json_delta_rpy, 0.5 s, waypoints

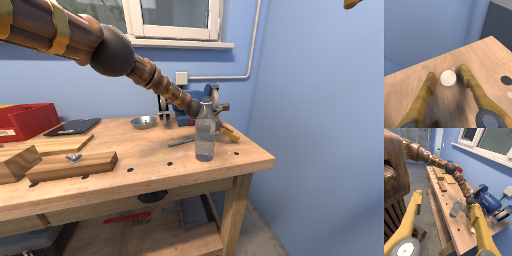R 466 -46 378, -30 91 -27, 95 31 0, 100. L 685 166 23, 48 -65 -59, -80 -60 1, 50. Camera 169 49 270, 78 49 -39, 53 -85 -1

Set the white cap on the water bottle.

{"right": {"rotation": {"roll": 0.0, "pitch": 0.0, "yaw": -0.1}}, "left": {"position": {"x": 1.0, "y": 0.4, "z": -2.6}, "rotation": {"roll": 0.1, "pitch": -0.4, "yaw": 0.2}, "grip": 0.15}}
